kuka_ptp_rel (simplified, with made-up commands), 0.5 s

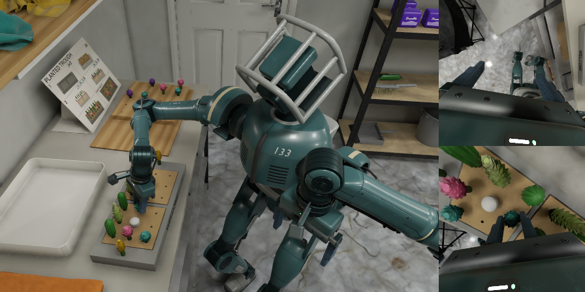R joints 61 62 -61 123 -109 95 -116, 410 -261 73, 18 -3 -98, -14 -99 0, 34. L joints 139 59 -96 112 -52 113 -121, 320 260 352, 0 0 -100, 0 -100 0, 110. Torso joints 365. Base. Camera 727 416 960, -54 -53 -66, -71 70 2

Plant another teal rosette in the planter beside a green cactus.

R: PTP_REL {A1 -0.31, A2 -0.07, A3 -0.14, A4 -0.28, A5 -0.14, A6 -0.37, A7 -0.15}
R: GRIP(43.7)
L: PTP_REL {A1 0.00, A2 -0.05, A3 0.01, A4 -0.06, A5 0.01, A6 0.03, A7 0.00}
